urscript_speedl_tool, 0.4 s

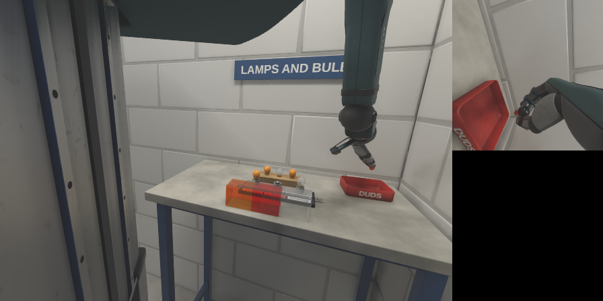R 470 174 628, 62 78 2, 22 -20 95, 17, tips 16 31 124, 24 64 125, 7 62 125. Base. Camera 1164, 1 23 97, 100 -3 0

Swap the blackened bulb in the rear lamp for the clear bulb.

speedl(in_tool([0.024, -0.008, 0.033, 0.00, 0.00, 0.00]), a=5)
rq_move(249)
set_thumb([0.000, -0.005, 0.002])
set_index([0.000, 0.004, 0.001])
set_middle([0.000, 0.000, 0.000])
set_base([0.000, 0.000, 0.000])
